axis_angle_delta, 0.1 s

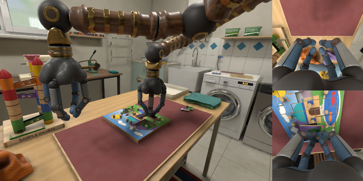R 520 -87 89, 0 -1 -100, -91 -42 0, 7, tips 0 -13 179, 13 0 179, 0 14 179, -14 0 178. L 657 246 180, 0 0 -100, -84 -54 0, 22, tips 0 20 179, 21 0 179, 0 -21 179, -21 0 179. Camera 261 460 388, 51 -80 -30, -84 -54 3

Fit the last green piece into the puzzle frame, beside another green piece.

right position: -0.1 1.1 -0.9; rotation: 0.07 -0.04 1.00 7.0; gripper: 0.0; thumb: 0.0 1.0 -0.5; index: -1.5 0.0 -0.9; middle: 0.0 -1.5 -0.8; ring: 1.4 0.0 -0.8
left position: 0.0 0.0 0.0; gripper: 2.1; thumb: 0.0 0.0 0.0; index: 0.1 0.0 0.0; middle: 0.0 0.0 0.0; ring: 0.0 0.0 0.0
